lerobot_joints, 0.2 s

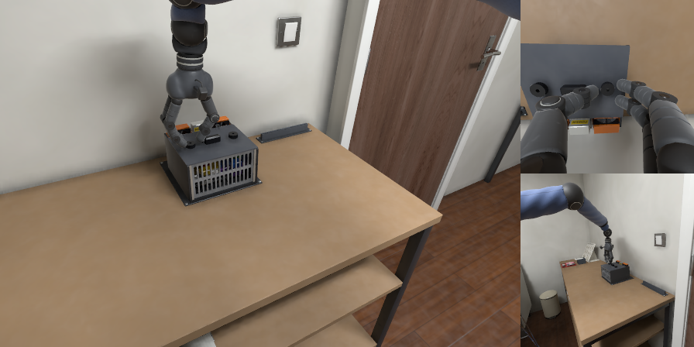R joints 104 9 -117 65 -69 24 62, 952 8 955, 1 6 -100, 7 100 7, 29, tips 0 -27 177, 15 25 178, -15 25 178. Torso joints 686. Base. Camera 187 274 1388, 70 -44 -56, -51 -86 4
{"j1.pos": 103.9, "j2.pos": 8.8, "j3.pos": -116.8, "j4.pos": 65.3, "j5.pos": -69.4, "j6.pos": 24.0, "j7.pos": 62.0, "grip.pos": 19, "thumb_x.pos": 0.0, "thumb_y.pos": -26.5, "thumb_z.pos": 176.9, "index_x.pos": 15.2, "index_y.pos": 25.3, "index_z.pos": 178.2, "middle_x.pos": -15.2, "middle_y.pos": 25.2, "middle_z.pos": 177.8, "t1.pos": 686.3, "forward.pos": 0.0, "left.pos": 0.0, "turn_left.pos": 0.0}

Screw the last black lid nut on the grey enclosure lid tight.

{"j1.pos": 105.8, "j2.pos": 6.8, "j3.pos": -122.2, "j4.pos": 64.1, "j5.pos": -66.3, "j6.pos": 29.7, "j7.pos": 37.0, "grip.pos": 19, "thumb_x.pos": 0.0, "thumb_y.pos": -26.7, "thumb_z.pos": 176.9, "index_x.pos": 15.2, "index_y.pos": 25.4, "index_z.pos": 178.3, "middle_x.pos": -15.2, "middle_y.pos": 25.3, "middle_z.pos": 177.8, "t1.pos": 685.9, "forward.pos": 0.0, "left.pos": 0.0, "turn_left.pos": 0.0}
